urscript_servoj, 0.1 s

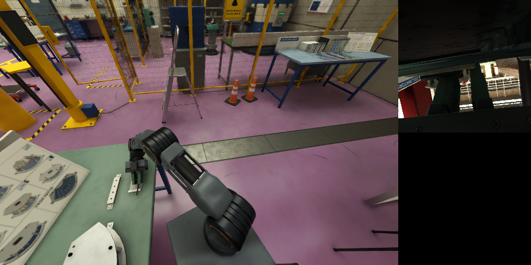R joints -24 61 72 34 97 29, 418 273 29, -82 25 -51, -29 -96 0, 16. Torso joints 494. Base. Camera 13 130 674, 63 -32 -71, -45 -89 0
servoj([-0.4154, 1.0621, 1.2641, 0.5994, 1.6960, 0.5007])
rq_move(210)
set_torso([0.494])
set_base([0.000, 0.000, 0.0000])

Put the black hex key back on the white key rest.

servoj([-0.4144, 1.0560, 1.2640, 0.6038, 1.7087, 0.5030])
rq_move(145)
set_base([0.000, 0.000, -0.0002])
